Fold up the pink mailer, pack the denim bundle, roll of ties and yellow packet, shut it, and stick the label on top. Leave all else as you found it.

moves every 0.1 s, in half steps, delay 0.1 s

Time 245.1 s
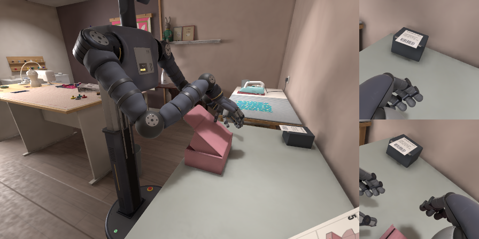C521 R558571429504598517598500480096t516493624i521606624m504606625r488607621l472604602e476551373 L574586449511563423402494481060t515490624i521416626m505416625r487415622l472413609e506551553

L489510464500506500500
L492510470
L494512481
L496512492
L497514497t499500500
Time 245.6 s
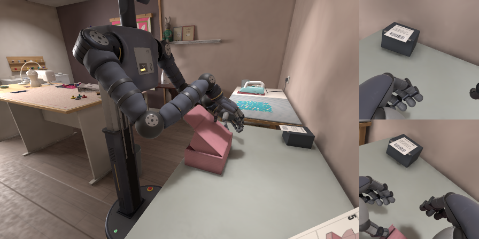C521 R558571429504598517598500480096t516493623i521606624m504606625r488607621l472604602e476551373 L572588442509563423401494484059t516490624i521416626m505416625r487415622l472413609e506555547

L499516497
Lt496501500
L499512497502500501500
Lt493501500
Rt501499500 Lt492501500
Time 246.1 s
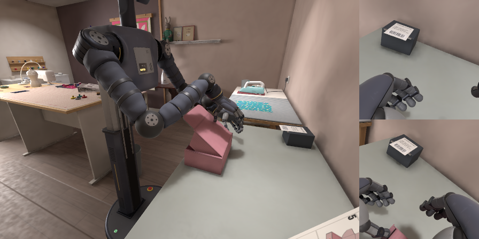C521 R557571429504599517598500480096t515493623i521606624m504606625r488607621l472604602e476551373 L571589442508562422401493485059t519490624i521416626m505416625r487415622l472413609e506555547

Lt491501500
hold
Lt490501500
Rt501499500 Lt489501500
Lt489501500
R494508500 Lt488501499
R477522500500506500500
R462534506500508500500 Lt487502499
R453538513499504497500 Lt487501499
